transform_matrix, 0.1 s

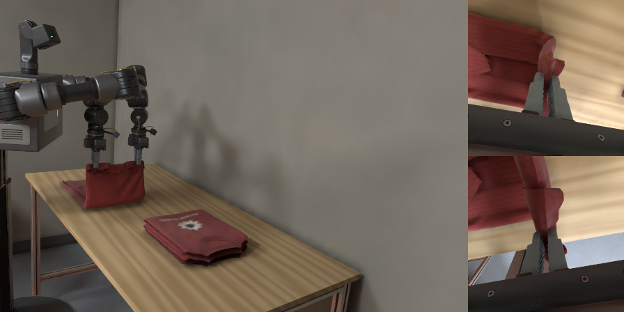R 299 24 204, 0 0 -100, 49 -87 -1, 8. L 469 119 204, 0 0 -100, 49 -87 0, 9. Base. Camera 569 -1702 665, 18 96 -22, 98 -16 10
right matrix: 0.872 0.490 -0.003 0.299 0.490 -0.872 0.004 0.024 0.000 -0.005 -1.000 0.204; gripper: 0.008
left matrix: 0.870 0.492 0.002 0.469 0.492 -0.870 0.001 0.119 0.002 0.000 -1.000 0.204; gripper: 0.009
base: 0.000 0.000 0.000

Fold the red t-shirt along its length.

right matrix: 0.880 0.475 -0.003 0.299 0.475 -0.880 0.004 0.019 0.000 -0.005 -1.000 0.204; gripper: 0.007
left matrix: 0.879 0.477 0.002 0.471 0.477 -0.879 0.001 0.111 0.002 0.000 -1.000 0.204; gripper: 0.007
base: 0.000 0.000 0.021
